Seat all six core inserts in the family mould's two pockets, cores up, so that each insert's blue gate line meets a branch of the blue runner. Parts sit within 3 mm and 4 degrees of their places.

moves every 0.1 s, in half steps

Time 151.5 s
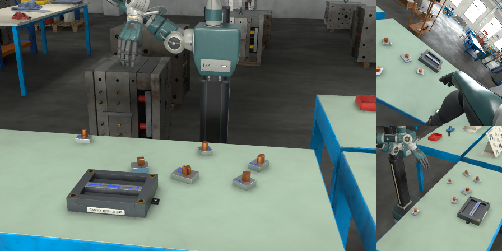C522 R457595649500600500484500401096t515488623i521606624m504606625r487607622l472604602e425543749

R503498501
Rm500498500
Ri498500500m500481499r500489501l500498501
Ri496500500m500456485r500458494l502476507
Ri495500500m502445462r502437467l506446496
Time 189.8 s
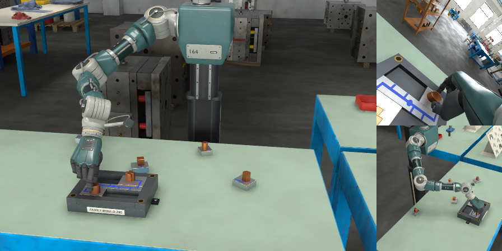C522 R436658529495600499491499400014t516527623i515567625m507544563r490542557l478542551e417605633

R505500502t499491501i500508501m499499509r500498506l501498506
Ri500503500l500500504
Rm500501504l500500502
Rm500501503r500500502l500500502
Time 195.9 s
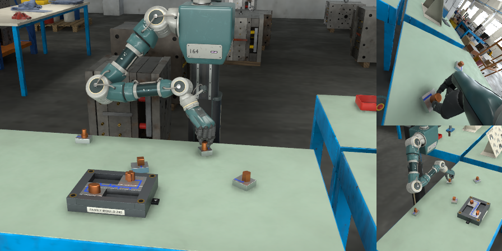C522 R521664618501600500572499431008t515531624i515563625m506544566r491540558l479540552e423625653

hold
hold
R501488502m500501498r499501499l500501499
R501476502
R503456501
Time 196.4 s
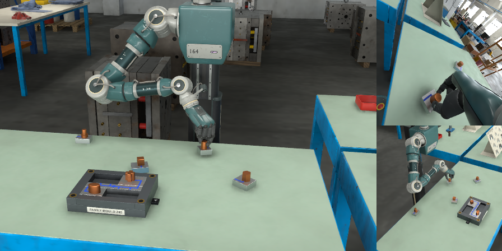C522 R521662618501600500572500431008t515530624i515562625m506544563r490541557l478541551e423624652

R504440501r500501499
R504438501
R504450501
R503470501
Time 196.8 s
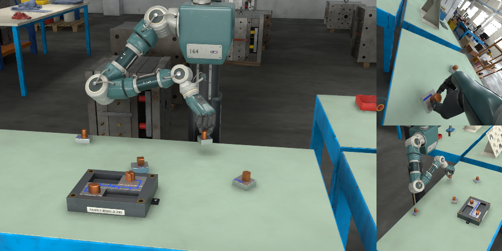C522 R521652618501600500572499431008t515530624i515562625m506545563r490542556l478541551e424623648

hold
hold
hold
hold
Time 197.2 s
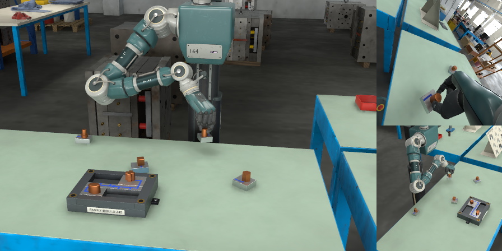C522 R521650618501600500572500431008t515530624i515562625m506545563r490542556l478541551e424623647

hold
hold
R503498501
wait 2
R497486491500502500500
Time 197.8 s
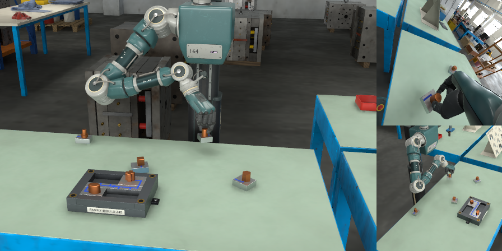C522 R521650618501600500572500431008t515530624i515562625m506545563r490542556l478541551e424623647

R487472477500504500500e487478481
R464460443498506501500e467456478
R445460412497510499500e453442487
R427472386497512497500e446438503
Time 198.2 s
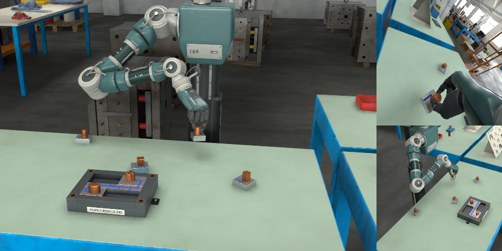C522 R512643604501600499568498427008t515530624i515562625m506545563r490542556l478541551e419616644

R418488379497514497500e450444509
R413496376495514498500e459452511
R414496380495514498500e471464508
R416496386494514496500e480470503
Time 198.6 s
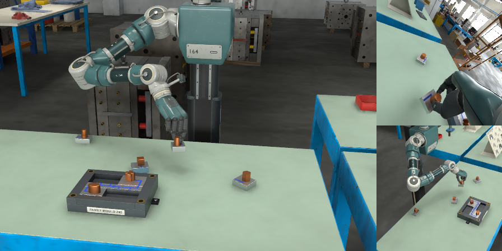C522 R494643578503600496561495421008t515530624i515562625m506545563r490542556l478541551e411606645

R418496391494516496500e487474498
R418496396495516498500
R419496400493514498500
R418498404493514498500
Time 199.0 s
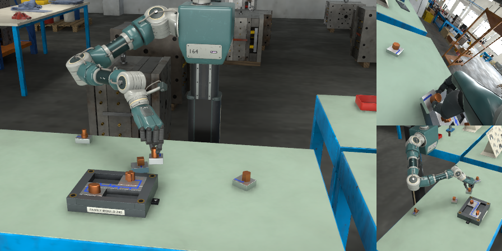C522 R477643556505600492553491415008t515530624i515562625m506545563r490542556l478541551e409602643

R418496408493514498500
R420496414495514498500
R422494420496514499500
R424496425494514500500
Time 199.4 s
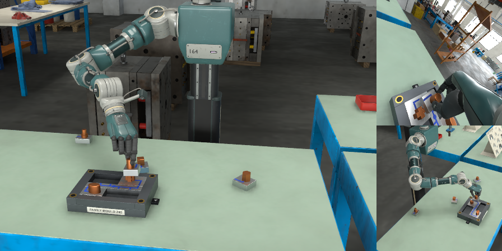C522 R460643538506599489544488411008t515530624i515562625m506545563r490542556l478541551e411600639

R429494432494514500500
R444500450496512499500
R462502467496508499500
R484518486
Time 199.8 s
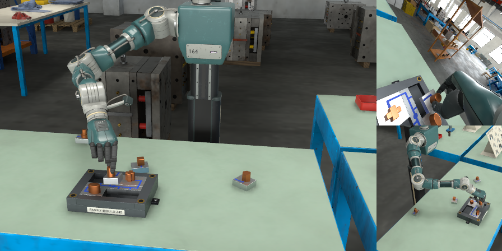C522 R449644528506599486537485408008t515530624i515562625m506545563r490542556l478541551e413600635

R497532497
R501534504
R503520501e502504499
R503506501e499498498
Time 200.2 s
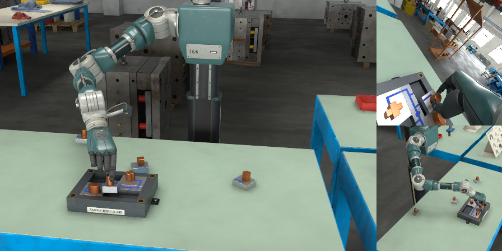C522 R449650527505599485537484409008t515530624i515562625m506545563r490542556l478541551e414602635

hold
R503496503
hold
hold
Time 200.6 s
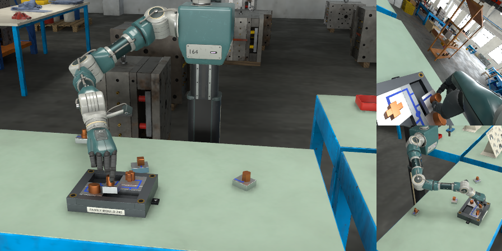C522 R449650528505599485537484408008t515530624i515562625m506545563r490542556l478541551e414602635

hold
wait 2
R503494503
hold
R501494504
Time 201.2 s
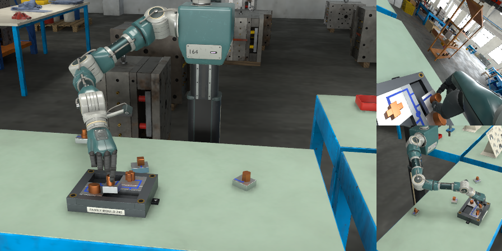C522 R449650528505599485537484408008t515530624i515562625m506545563r490542556l478541551e414602635

hold
hold
R503500503496502499500
R503506503493504498500
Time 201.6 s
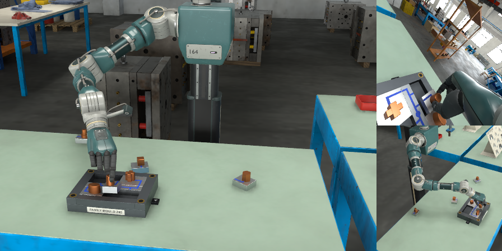C522 R449651528505598484536483408008t515530624i515562625m506545563r490542556l478541551e414602636

R504508505493504498500
R503506503
R505502507500500500500
R504500511502500499500
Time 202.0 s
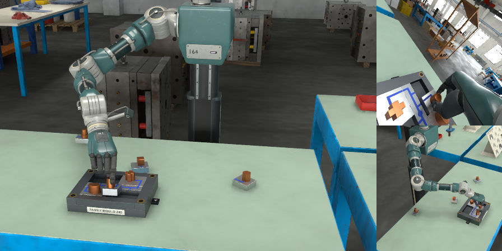C522 R449652528506598482535481408008t515530624i515562625m506545563r490542556l478541551e414604637

R502500506509500497500
R501502496519498495500
R501504491524498496500
R503504490522498496500
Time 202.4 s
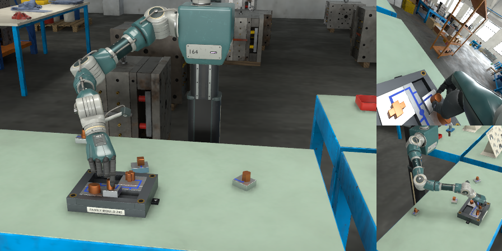C522 R449654528509599494535492407008t515530624i515562625m506545563r490542556l478541551e416602633

R502506495513500500500
R501508497504500505500
R502508499500500506500
R500508500500500506500
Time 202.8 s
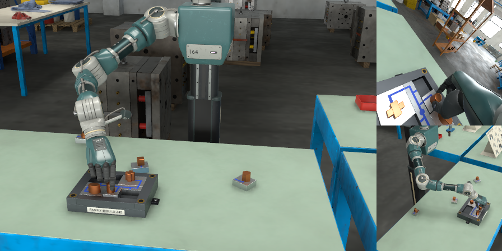C522 R449656527507600498536496407008t515530624i515562625m506545563r490542556l478541551e418602630

R499506503
R495502504
hold
R499498503
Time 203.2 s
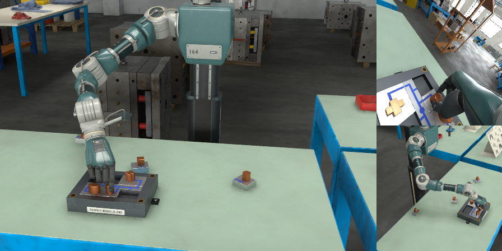C522 R448657527506600498536496407008t515530624i515562625m506545563r490542556l478541551e418602630

R499498503
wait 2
Rt501509497i502490497
Rt499500500i500499500
Rt500499500i500501500
Rt500499500i500501500
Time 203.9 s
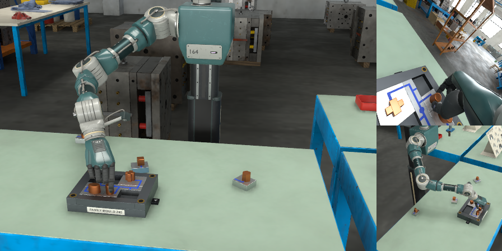C522 R448657527506600498536496407011t515529624i515565626m506545563r490542556l478541551e418602630

Rt500498500i500501500
Rt500497500i500502500
Rt500492500i500508499m500500503r500500503l500500502
Rt500489500i500514499m500500505r500499504l500499503
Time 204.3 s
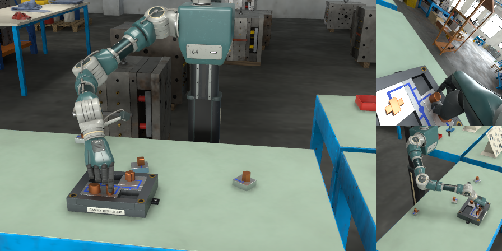C522 R448657527506600498536496407016t515526624i515568626m506545564r490542557l478541551e418602630

R505494502i500510499m500500506r500497505l501498506
R507482502i500504500m500500506r500499505
R507470502m500500505r500499504l500500503
R510462503t500499500m500499504r500501503l500500502
